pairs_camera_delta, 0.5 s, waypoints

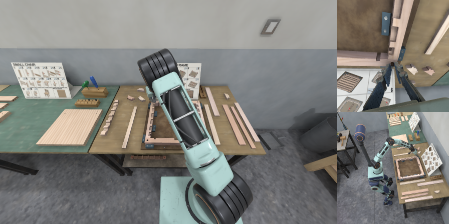R -126 -100 911, -16 30 94, -93 28 -25, 17. Base. Head 0 49. Camera 690, 0 -66 -75

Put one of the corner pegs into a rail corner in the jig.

position x=+18 y=-19 z=-15 rotation rx=+0.3 ry=-0.6 rz=-0.8 grip=+5 | base forward=+0 left=+0 turn_left=+0.0 | head pan=+0.0 tilt=-0.1
